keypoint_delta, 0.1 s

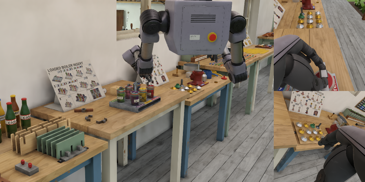R 526 392 2199, -1 100 6, -19 -6 98, 96, tips 15 -12 123, 26 105 124, 5 106 125, -16 106 122, -40 102 103. L 96 544 2197, 48 82 -31, -38 -12 -92, 5, tips 14 -32 124, 21 -59 125, 5 -45 63, -12 -42 56, -28 -40 51. Base. Camera 709, 0 28 96, 100 -2 0

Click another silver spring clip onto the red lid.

Rt500500500 L502506500501500504497500494t502489497i499510496r500500500l500500500 B500500500
